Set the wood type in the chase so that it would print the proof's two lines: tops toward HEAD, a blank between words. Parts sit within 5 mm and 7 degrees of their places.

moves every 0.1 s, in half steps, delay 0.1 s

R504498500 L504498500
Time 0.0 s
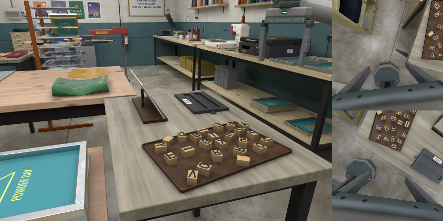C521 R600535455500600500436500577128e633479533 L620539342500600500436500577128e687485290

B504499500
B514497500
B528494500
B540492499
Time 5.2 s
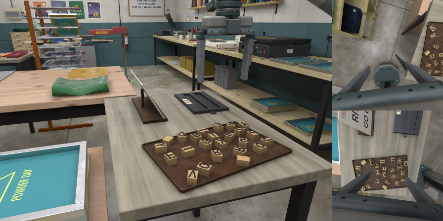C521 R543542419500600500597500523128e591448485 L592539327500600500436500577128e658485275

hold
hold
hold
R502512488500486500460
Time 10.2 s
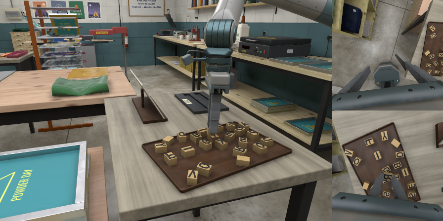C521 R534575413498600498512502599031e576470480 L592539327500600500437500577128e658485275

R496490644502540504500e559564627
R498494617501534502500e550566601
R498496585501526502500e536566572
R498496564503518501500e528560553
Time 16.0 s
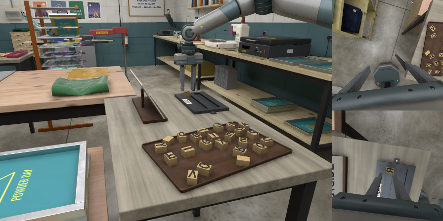C521 R527580527500600501596500527041e605478517 L592539327500600500436500577128e659485275

R489482342498494501500
R490484333498494501500
R490486329498494501500
R490490329498492501500
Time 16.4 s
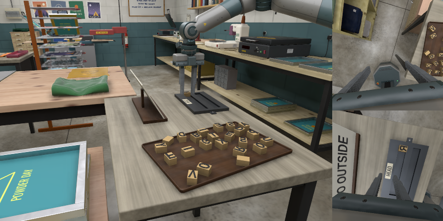C521 R525576497500600501595500531041e601476514 L592539327500600500436500577128e658485275

R489492336497492499500e450584484
R492494365e455608490
R495496398498496501500e466624497
R496496422e469648493
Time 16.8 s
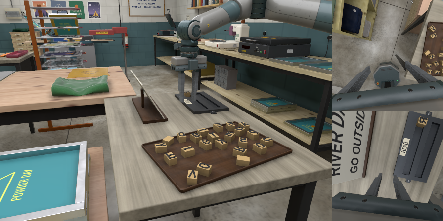C521 R523576469501600501594499535041e594491512 L592539327500600500436500577128e658485275

R497496430e470682480
R498498427500498500500e463686457
R496500417500496500500e456664434
R495500403
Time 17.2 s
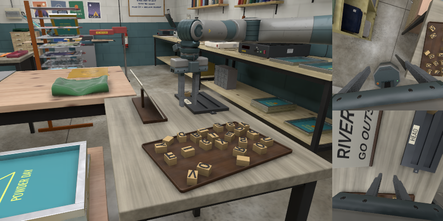C521 R521575456500600500593500536041e588520506 L592539327500600500437500577128e658485275

R495500392500496500500
R493500371500494500500
R492502350500494500500e434550380
R490506333500492500500e433520378
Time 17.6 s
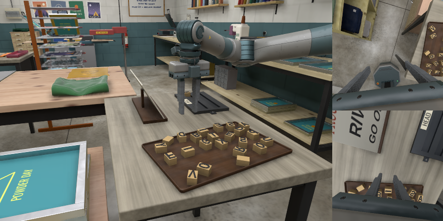C521 R520576436500600500592500539041e578535488 L592539327500600500436500577128e659485275

R489508331501494502500e435490384
R489510342499494503500e443476394
R491510361499494503500e455474406
R493512395e467476425
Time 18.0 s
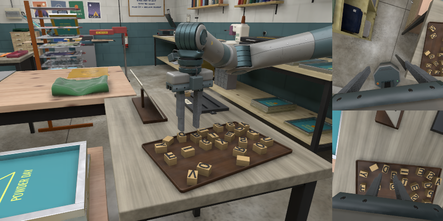C521 R518578406500600501591499542041e567532469 L592539327500600500436500577128e658485275

R497512425e479490444
R499508461e489498468
hold
hold
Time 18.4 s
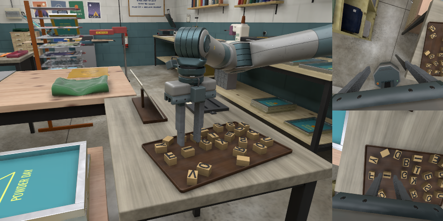C521 R517580394500600501590500544041e565531462 L592539327500600500437500577128e658485275

R504498500
hold
R504500498
R502512499
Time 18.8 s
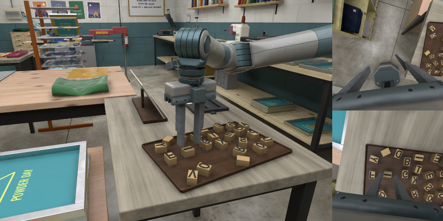C521 R517580394500600500590500544041e565531462 L592539327500600500437500577128e658485275

R502524499500498500500
R503528501
R503524501
R502516499
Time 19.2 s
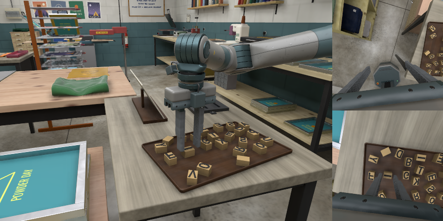C521 R517585394500600500590500545041e565532462 L592539327500600500436500577128e658485275

R503510501
R502504499
hold
hold
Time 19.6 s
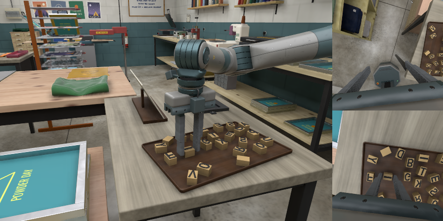C521 R516587394500600500590500545041e565533462 L592539327500600500436500577128e658485275

R504498498500500500460
hold
hold
hold
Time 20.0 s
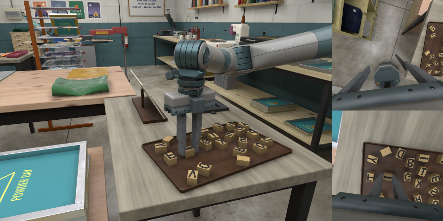C521 R516587394500600500590500545031e565533462 L592539327500600500436500577128e658485275

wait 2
R503484501
R503468501
R503452501
R504448505
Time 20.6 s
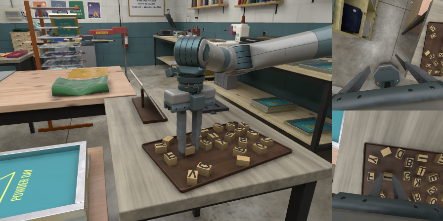C521 R516583394500600500590500545031e565532462 L592539327500600500436500577128e658485275

R506456521500502500500
R508468546
R510480578499504503500
R512484608499504503500
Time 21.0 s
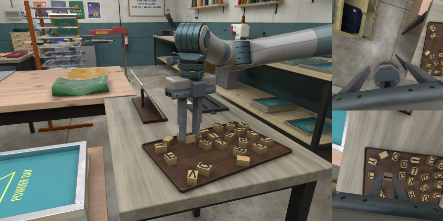C521 R517577401499600500590501543031e566528468 L592539327500600500437500577128e658485275

R515484632499506503500
R518484650499506503500
R520486658499506503500
R519490661500506504500
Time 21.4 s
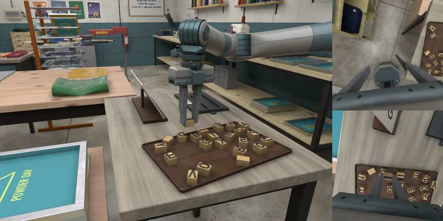C521 R519575422497600499591503541031e573524485 L592539327500600500437500577128e658485275

R519492661500506504500
R518494659500506504500
R519494661499506503500
R519496661497506503500
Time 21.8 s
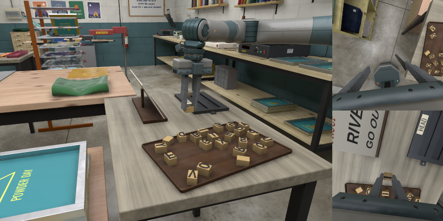C521 R522574455495600499593505537031e591506511 L592539327500600500436500577128e659485275

R519498661497506503500
R519500661498506505500
R519504661500508504500
R519504661500508504500e560452531
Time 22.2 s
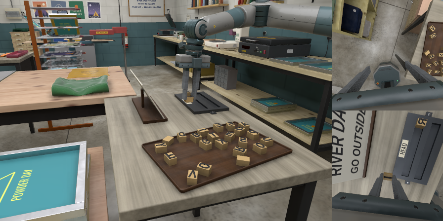C521 R525575484492600497594508533031e606489521 L592539327500600500436500577128e659486275

R519508661500506504500
R518510659500506504500
R518512650500506504500
R516512634
